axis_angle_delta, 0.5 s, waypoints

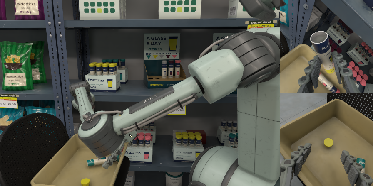R 525 298 565, 17 70 -69, 97 -24 -1, 70. L 753 232 669, 59 -41 -69, 2 -85 53, 27. Camera -111 674 1028, 72 -64 -26, -67 -75 0

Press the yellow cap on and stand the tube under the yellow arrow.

right position: 1.0 0.8 -1.1; rotation: 0.89 -0.33 -0.30 4.3; gripper: 5.3
left position: 0.2 -0.7 0.1; rotation: 0.41 -0.35 -0.84 21.8; gripper: 1.7
